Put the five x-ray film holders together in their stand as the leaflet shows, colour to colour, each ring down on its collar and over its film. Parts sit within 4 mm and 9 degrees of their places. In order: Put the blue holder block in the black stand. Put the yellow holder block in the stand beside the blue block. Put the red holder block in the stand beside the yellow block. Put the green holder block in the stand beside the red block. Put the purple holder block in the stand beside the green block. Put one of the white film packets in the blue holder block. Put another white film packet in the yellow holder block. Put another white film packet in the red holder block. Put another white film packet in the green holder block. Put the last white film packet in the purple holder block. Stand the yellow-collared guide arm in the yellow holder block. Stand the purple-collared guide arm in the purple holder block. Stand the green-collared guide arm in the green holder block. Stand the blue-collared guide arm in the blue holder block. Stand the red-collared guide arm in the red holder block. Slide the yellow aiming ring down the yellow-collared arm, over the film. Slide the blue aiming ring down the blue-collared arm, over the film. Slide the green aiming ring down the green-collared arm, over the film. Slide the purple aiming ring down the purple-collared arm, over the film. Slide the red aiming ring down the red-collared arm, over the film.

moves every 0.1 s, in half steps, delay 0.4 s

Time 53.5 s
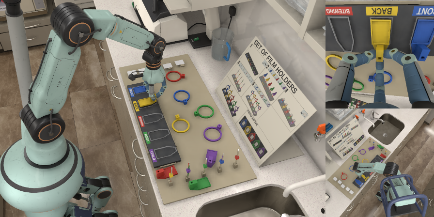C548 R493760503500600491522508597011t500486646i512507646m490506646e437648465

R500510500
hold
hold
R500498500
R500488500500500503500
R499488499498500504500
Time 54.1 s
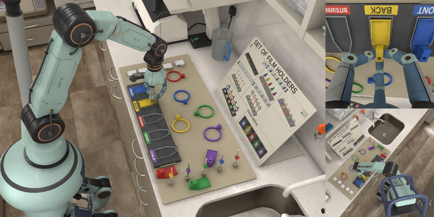C548 R493761503498600493522507597010t500486646i513507646m490505645e438648465

R499492499497500506500
Rt501512494m508496496
R503500500499500501500
hold
hold
hold
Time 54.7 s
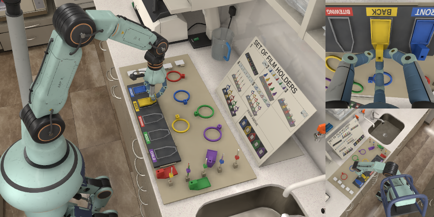C548 R493759502496600492522509597011t500485647i513507646m490505645e438648465

R500504500
R500508500501500501500
R500510500t501512494m507496496
R500510500503500500500
R500512500
R501510501
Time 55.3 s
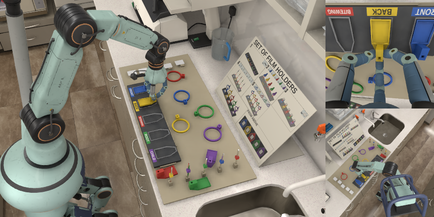C548 R493759502495599491522510597011t500486647i513507646m490505646e439649465

R501506501
Rt501512494m506496497
hold
hold
R500500500
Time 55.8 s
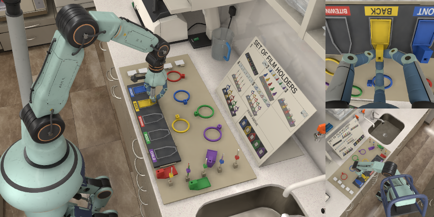C548 R493762502494600493522508597010t500486647i513507646m490505645e440649466

Rt501512494
Rt501512494
Rt501512494
Rt501507496i492494495m503498498
Rt500501500i499499500m501500500
Rt500498500i501501500m499501500
Rt500496500i503502500m497502500
Rt500495499i505503499m493504500
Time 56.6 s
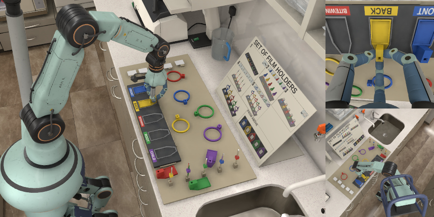C548 R493762503494600493522508597011t500486647i513507646m490505646e440649466

Rt500495500i505503500
Rt500497500i503502500m495503501
hold
R500492500t500497500i503501501m496503501
R500474500
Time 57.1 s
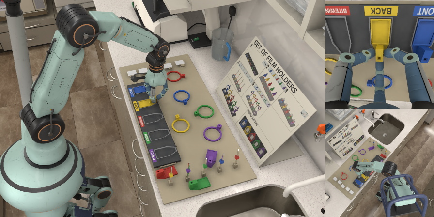C548 R493762503494600493522508597020t500481646i516509646m486508646e440649466

R500454500
R500436500i501501500
R500436492500506500500
R502454473499518499500
R505482449497532497500
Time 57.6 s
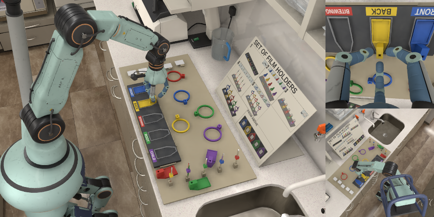C548 R493758503494600493522508597030t500476647i520511647m480512647e439649465

R507500422499548496500
R509508404499562496500
R508512394497568494500
R510512393497570494500
R510512390497572494500
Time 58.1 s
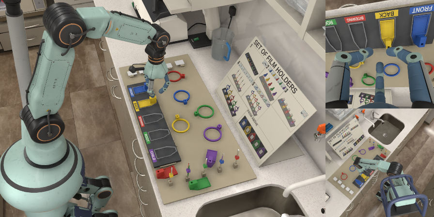C548 R494747497495600493534508594032t500476647i521512647m479512647e433645460

R509514389497572494500
R508514391497570494500
R509512389499572496500
R510512390499570496500
R510514390499570496500
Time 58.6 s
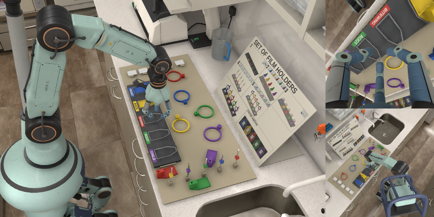C548 R497750466496600496587506550032t500476647i521512647m479512647e428642452

R510514390499570496500
R510514393499568496500
R508512403500562497500
R507512420499554499500
R505512444499536499500
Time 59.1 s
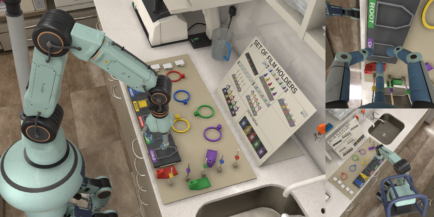C548 R499754436498600499599502485032t500476647i521512647m479512647e429642446

R503512468499520499500
R502506485499510499500
hold
hold
R499514501t500503500i497498500m503498500
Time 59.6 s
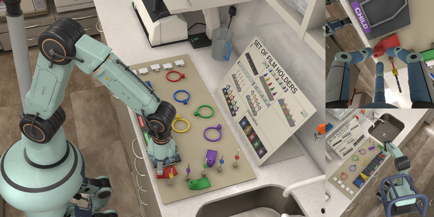C548 R501757415499600500581501441032t500476647i521512647m479512647e435644440

R499528501t500505500i495497500m505497500
R501532501t500505500
R500528500t500505500i495497500m505497500
R500516500t500505500i495497500m505497500
R499508501t500505500i495497500m505497500
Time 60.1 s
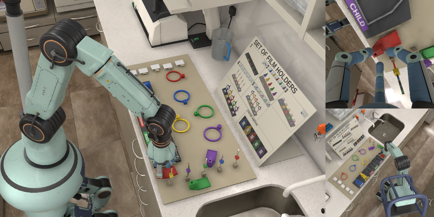C548 R501759414500600500579500439031t500476647i521512647m480512647e436645439

Rt500505500i495497500m505497500
Rt500499500i495497500m501499499
Rt500502498i497498498m504497497
Rt500507496i492496495m510494494
R500498500t500510496i491495494m512493494
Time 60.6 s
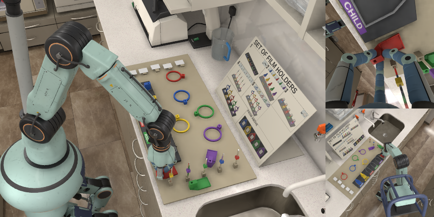C548 R501765414500600500579500439015t500484647i513508647m486508647e439646438

R501478501500498500500m510493495
R500458506500492500500t500508497
R498448518500474500500m509492495
R499448534500456500500
R497464547500440500500
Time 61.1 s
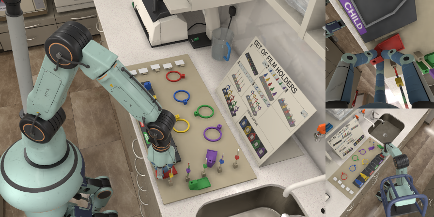C548 R501765414500600500579500439011t500485646i510506646m488508646e439646438

R497484552501432501500t500509496i491495495m511491494
R496498555500428503500t500510495i490494494m512490493
R496504555501426501500t500511495i488494493m513489492
R496504555501428501500
R495504554501428501500
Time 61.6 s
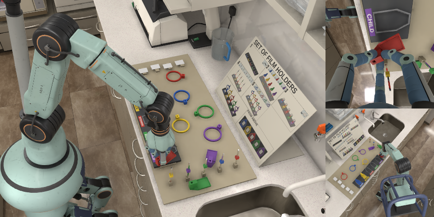C548 R500753422500600499596499472011t500486646i510506646m488508647e431642442

R495506554500428500500
R496506555501428499500
R496504555503428500500
R496504555501426501500
R496504555501428501500
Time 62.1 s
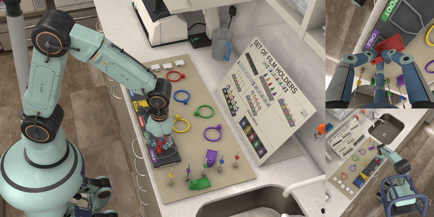C548 R499753435499600499594501533010t500486646i510505646m488508647e429642446

R496506555501428501500
R495506554501426501500
R497504552501428501500
R497504552501430501500i490494494m512488492
R496504555501428501500
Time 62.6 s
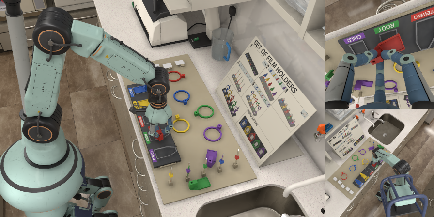C548 R498755450500600499552501585010t500486646i510505646m488508647e428642448

R496506555503426500500
R495506554503428500500
R497506552501430501500
R497506549501434501500
R497508541503448503500t500512494
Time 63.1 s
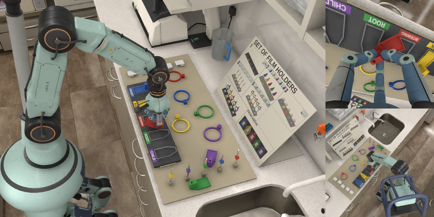C548 R497756466499600499479501598010t500486647i510505646m488507647e429642451

R498508527503466500500
R500504511501482499500t500510495i492495496m510489493
R500500503t500508496i495497497m508490494
Rt500509496
hold
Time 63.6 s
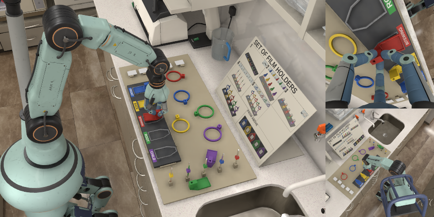C548 R496758478499600499432500573010t500486647i510505646m488507647e432644454

R500502500
R499504501502500496500
R496508501503500492500
R496510501505502490500
R497512500503502492500
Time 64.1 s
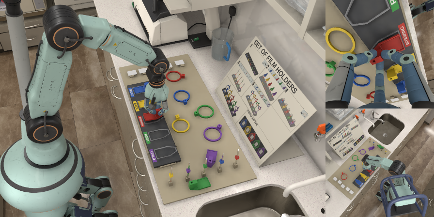C548 R496758480499600499426500567011t500485647i510505646m488507647e432644455

R499512499
R500510500
R501508501
hold
Rt500511495m509490494
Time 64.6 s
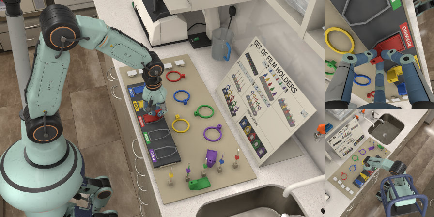C548 R496761480505600502427503568011t500485647i510505646m488507647e430643454

Rt500512494i493496496m510489493
Rt500510495i494496497m509491494
Rt500504498i498498499m503496498
Rt500499500i501500500m499500500
Rt500497500i503502500m497501500
Rt500495500i504503500m496502500
Rt500494500i507504500m494503500
Rt500495500
Rt500498500m497501500
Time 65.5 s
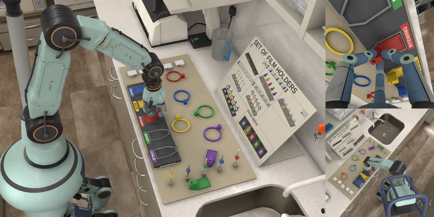C548 R496762480506600502427503568011t500485646i511505646m488508647e431643455

R499498499t500497500i504503501m497502500
R500478500t500498500
R500454500
R501436499i501501500
R506428495
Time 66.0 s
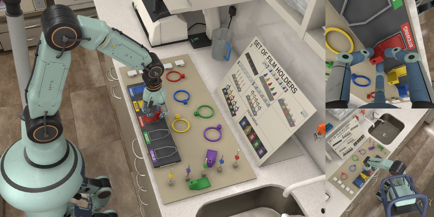C548 R496762480506600502427503568026t500478647i518510646m482511647e431643455

R525442474
R549464452
R568480426500502503500
R577486407
R573488397499502501500
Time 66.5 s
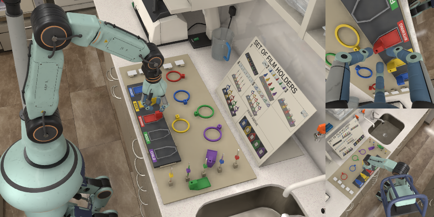C548 R496749480506600502427503568032t500476647i520512647m480512647e424641452

R568488388497502503500
R558488383497502503500
R551488379499502501500
R540488378499502501500
R532488372499504501500
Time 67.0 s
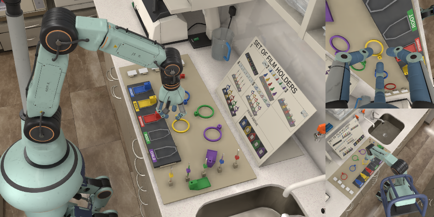C548 R511743462504600502427502569032t500476647i521512647m480512647e433643450

R522488373
R515490375496502501500
R506506394
R499526422499502501500
R499558455
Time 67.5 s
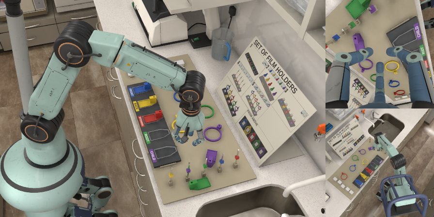C548 R526739427502600502429500571032t500476647i521512647m480512647e444649441

R501584483
R500582497
R499558501
R499532501
R500512500
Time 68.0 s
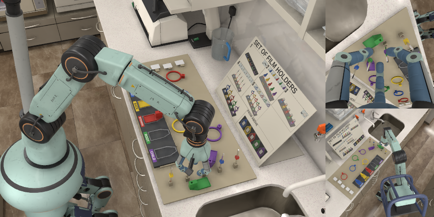C548 R527744402500600501430499572032t500476647i521512647m480512647e451654432

R500502500
hold
R500502500t500505500i496497500m504497500
R499514501499498501500m505497500
R499526501t500505500i496497500
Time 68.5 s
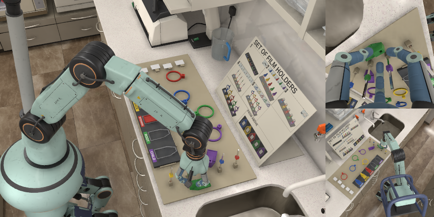C548 R527758401501600501430500572032t500476647i521512647m480512647e455657430

R500530503t500505500i495498500m505497500
R501528501t500505500i495498500m505497500
R500520500t500505500i495498500m505497500
Rt500503500i499499500m503498500
R500502500t500503498i495497497m505496497
Rt500507496i490494494m510493493
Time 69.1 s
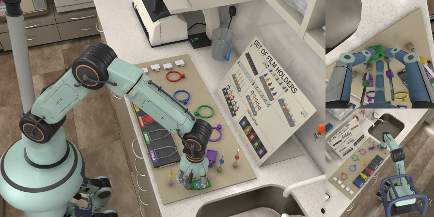C548 R527762402500600500430500571021t500482647i516509647m484509647e457658430

Rt500511494i486492491m514491490
Ri487493493m513491492
R499498501t500510495i488493494m512492493
R499480501
R500454500i489494494
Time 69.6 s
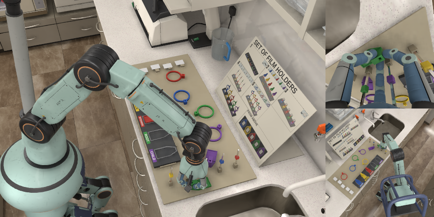C548 R527765402500600500430500571014t500485646i513508646m488508647e458659430

R501422499
R501394499
R500384503500504500500
R502392509500510500500
R505420523499530501500m511491493
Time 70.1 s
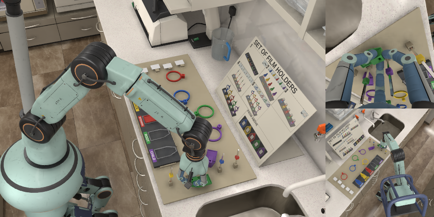C548 R527758402500600500430500571012t500485646i512507646m488508646e456657430

R507452540499552501500
R506478554500568503500
R505492558500574500500
R502502558500576500500
R499508555500576500500
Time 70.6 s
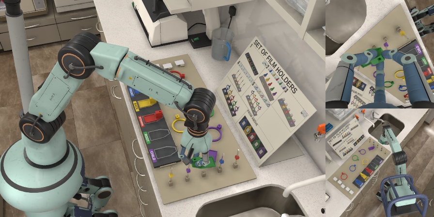C548 R527732405500600499442501581012t500485646i511507646m488507646e448651434

R498512554500576500500
R494514552500576500500i490493494m511490493
R489516553500578500500
R488516552500578500500
R485516549499578501500
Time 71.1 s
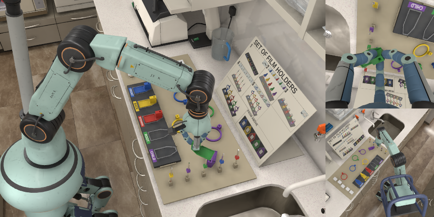C548 R528731420500600499507501600012t500485646i511507646m488507646e446650439

R483518549499578501500
R480518549499578499500
R476518547499576499500
R473518544500576500500
R473518544500578500500
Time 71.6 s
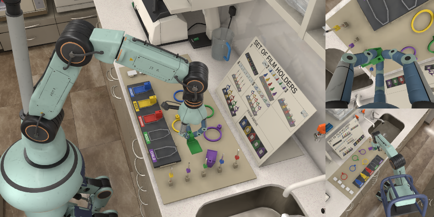C548 R525736434499600498571502570012t500485646i511507645m488507646e444648444

R469520545499578501500
R464522544497578500500t500511495i491493495m510490493
R462528541499576499500
R460534540500576500500
R460544537500574500500
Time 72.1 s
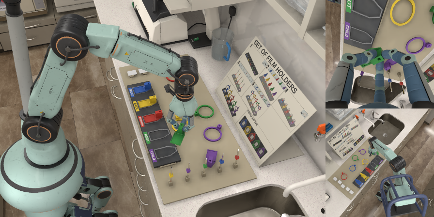C548 R519740445498600498599502513012t500485646i511507645m488507646e440646447

R462552532497566500500
R471552522499546501500
R484546512500526500500
R493528504501512499500
hold
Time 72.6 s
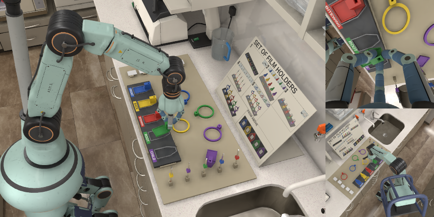C548 R508751457497600498580501440012t500485646i511506646m488507646e435644450

R500500500500500500500
hold
hold
R501502499503496500500t500512494i492494495m510489493
R504508499504492499500
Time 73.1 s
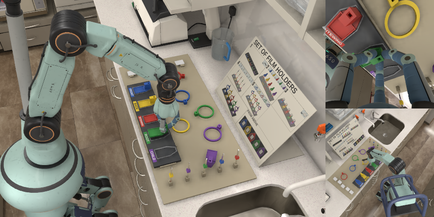C548 R505759460497600499568501427012t500485646i511506646m488507646e437645451

R506510497506492497500
R504510499
R501512499503498500500
R501512501
hold
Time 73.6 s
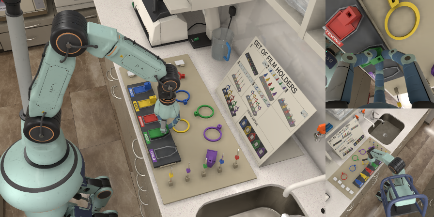C548 R505760460497600500571502429012t500485646i511506645m488506646e438646451

R500504500i493494496
hold
hold
Rt500510495i494495497m509491494
Rt500504498i498498499m504496498
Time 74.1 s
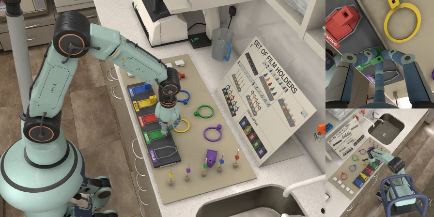C548 R506762460498600502572503430012t500485646i511506645m488506646e439646451

Rt500499500i501500500m499500500
Rt500497500i502501500m498501500
Rt500496500i504502500m496502500
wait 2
Ri502502500m498502500
R500498500t500497500i504503501m497503500
R500480500t500496500i505503501m496503500
R500458500
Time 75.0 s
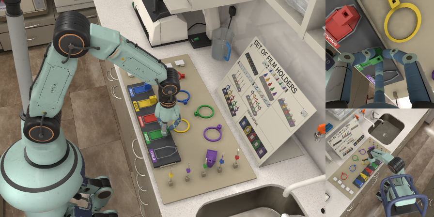C548 R506762460498600502572503430020t500480647i515508646m484508646e439646451

R503438500
R507430499i501501500
R530446494500496500500
R560472488500494500500
R592494475500494503500
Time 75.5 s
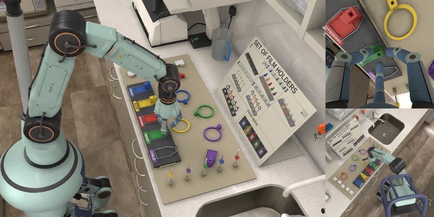C548 R506758460498600502572503430030t500476647i519511646m480511646e437645450

R609506459500492503500
R609510438500488500500
R598510420500488500500
R580510401500488500500
R565512391500490500500
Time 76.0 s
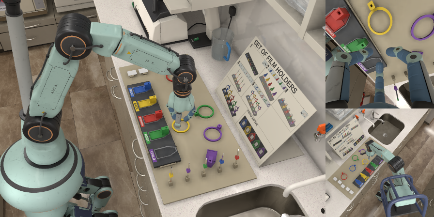C548 R521746456497600502575504434031t500476647i520512647m479512646e441647450

R543520403500492500500
R526530425499494499500
R510538455499496499500
R502542485
R500530497
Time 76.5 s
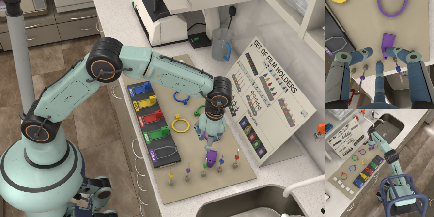C548 R542749434495600502581505441031t500476647i520512647m479512646e462662441

hold
hold
hold
R499514501t500503500i497498500m503499500
R499526501500502500500t500505500i496498500m504498500
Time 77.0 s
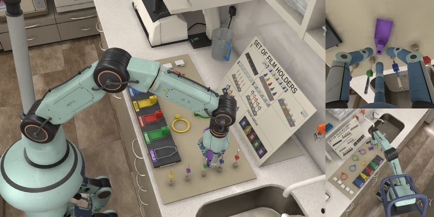C548 R545758423495600502582505444031t500476647i520512647m479512646e468668436

R499530501i496498500
R499526501t500505500i496498500m504498500
R499518501t500505500i496497500m504498500
Rt500505500i496497500m504498500
Rt500505500i496497500m504498500
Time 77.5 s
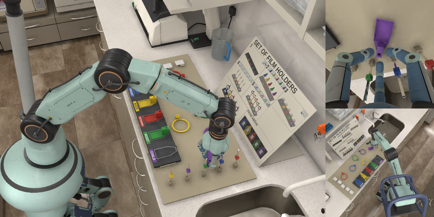C548 R545761423495600502582505443026t500479647i518510647m482510646e468668436

R500500500t500500499i500500499m504498500
Rt500499499i500500499m502499500
Rt500505498i493496497m505497498
R500498500t500510497i489493495m508495495
R500478500t500510497
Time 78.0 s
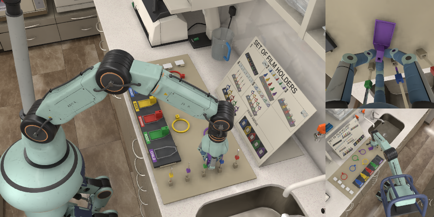C548 R545764424495600502582505443016t500485647i514508647m486508647e469669436

R500454500501498499500
R496426501500490497500t500508496i491493495
R488414505500480500500
R477432510500460500500m506495496
R468464516500440500500t500509495i490491494m508494495
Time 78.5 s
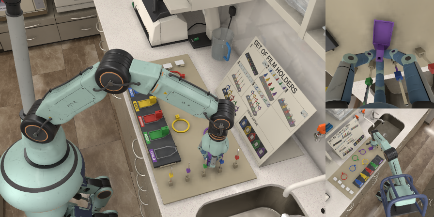C548 R545761424495600502582505443012t500486647i512508646m489507646e468669437

R462490518499430499500t500510495i489491493m509493494
R460506518499428499500t500511495i488490493m510493494
R458514520500426500500
R460518518501426501500
R460518518499426501500
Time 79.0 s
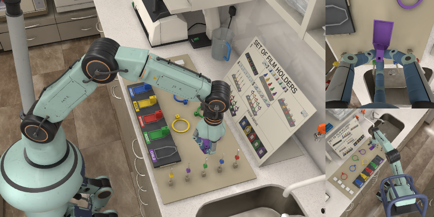C548 R539746426496600501597504476012t500486646i512508646m489507646e460660439

R460516518499426501500
R458516520500426503500
R458518520500426503500t500511494i489489492
R461518520499426501500
R460518518500426503500
